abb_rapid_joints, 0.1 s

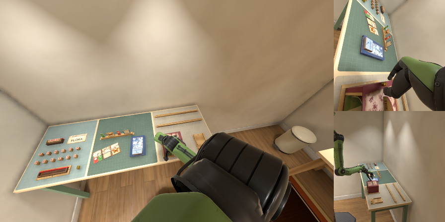R joints -17 17 104 -46 -13, 405 -296 130, 11 -40 -91, 96 27 0, 13, tips 15 27 124, 15 67 125, 6 43 74, -10 40 66. Torso joints 934. Base. Head -43 49. Camera 107 -53 886, 48 -45 -76, -68 -73 0
MoveAbsJ [-16.7,17.4,104.0,-45.9,-12.7], vmax, fine, tool0;
g_MoveTo 12.7;
Set_thumb [14.9,27.4,123.9];
Set_index [15.2,66.9,125.5];
Set_middle [6.4,43.3,74.0];
Set_ring [-9.8,40.1,66.1];
Set_torso [934.3];
Set_base [0.0,0.0,0.0];
Set_head [-43.2,49.1];

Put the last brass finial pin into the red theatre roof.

MoveAbsJ [-18.4,19.7,107.3,-45.1,-10.7], vmax, fine, tool0;
g_MoveTo 12.9;
Set_thumb [15.1,28.1,124.0];
Set_index [14.6,66.5,125.4];
Set_middle [6.4,43.5,74.2];
Set_ring [-9.8,40.1,66.2];
